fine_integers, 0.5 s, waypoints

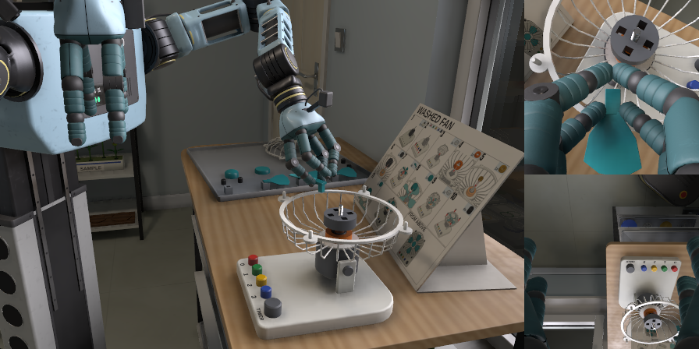R 342 -291 370, 0 0 -100, -57 82 0, 112, tips 19 -66 131, 19 66 131, -19 66 131, -19 -66 131. L 512 76 202, 52 -29 -81, -48 -88 0, 0, tips 18 7 131, 19 -6 130, -19 -12 131, -19 15 131. Base. Camera 673 -687 483, -32 88 -34, 94 34 1
34228,-29105,37047,9393,-29966,-56,11170,1858,-6587,13115,1857,6574,13120,-1857,6571,13121,-1857,-6571,13121,51239,7611,20196,27558,-7100,8995,0,1847,722,13051,1857,-597,13034,-1857,-1219,13085,-1857,1468,13080,0,0,0

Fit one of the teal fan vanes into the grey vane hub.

34263,-29095,37051,9255,-29956,-79,11170,1858,-6583,13116,1857,6567,13122,-1857,6567,13122,-1857,-6567,13122,53713,3192,19596,23659,-12837,8068,0,1847,445,12922,1857,-251,12877,-1857,-815,12897,-1857,1180,12912,17,-29,-5
